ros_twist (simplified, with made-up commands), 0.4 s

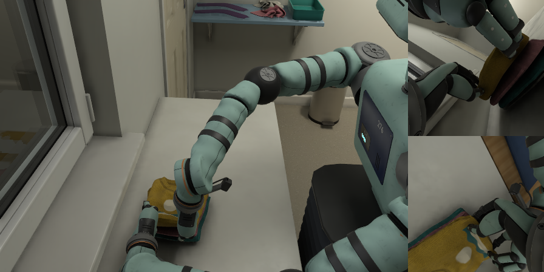R 512 92 876, 16 -66 -73, 7 75 -66, 5, tips 14 32 103, 18 49 105, 3 49 104. L 611 82 878, 29 -68 -67, 7 71 -70, 3, tips 14 -33 103, 18 -48 105, 3 -48 105. Base. Camera 429 658 1542, 6 -81 -58, -100 -8 1

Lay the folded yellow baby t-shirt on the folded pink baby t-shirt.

right_twist: {linear: {x: 0.001, y: -0.001, z: 0.004}, angular: {x: 0.00, y: 0.00, z: 0.00}}
right_gripper: {position: 0.000}
right_thumb: {thumb_x: 0.000, thumb_y: 0.000, thumb_z: 0.000}
right_index: {index_x: 0.000, index_y: 0.000, index_z: 0.000}
right_middle: {middle_x: 0.000, middle_y: 0.000, middle_z: 0.000}
left_twist: {linear: {x: 0.001, y: 0.000, z: 0.005}, angular: {x: 0.00, y: 0.00, z: 0.00}}
left_gripper: {position: 0.000}
left_thumb: {thumb_x: 0.000, thumb_y: -0.003, thumb_z: -0.001}
left_index: {index_x: 0.000, index_y: 0.000, index_z: 0.000}
left_middle: {middle_x: 0.000, middle_y: 0.000, middle_z: 0.000}
cmd_vel: {linear: {x: 0.000, y: 0.000}, angular: {z: 0.000}}
